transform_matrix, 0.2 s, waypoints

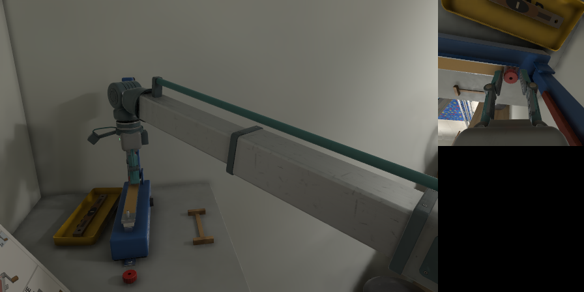R 651 -783 111, 0 0 -100, 20 -98 0, 35. Base. Camera 556 68 458, -17 -94 -30, -98 18 -1
matrix: 0.979 0.204 0.000 0.651 0.204 -0.979 0.002 -0.783 0.000 -0.002 -1.000 0.111; gripper: 0.035
base: 0.000 0.000 0.000

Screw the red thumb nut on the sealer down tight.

matrix: 0.844 0.537 -0.001 0.651 0.537 -0.844 0.002 -0.783 0.000 -0.002 -1.000 0.112; gripper: 0.015
